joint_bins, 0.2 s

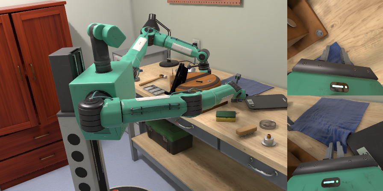R joints 86 -20 -103 40 -51 29 -40, 669 387 838, 16 81 -56, 98 -19 0, 12. L joints -23 110 5 99 107 -69 11, 490 577 836, 0 -1 -100, 0 100 -1, 35. Torso joints 494. Camera 521 -1220 1536, -22 90 -38, 98 19 -11

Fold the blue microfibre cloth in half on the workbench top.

126 131 136 130 130 139 113 28 128 128 128 128 128 128 128 81 128
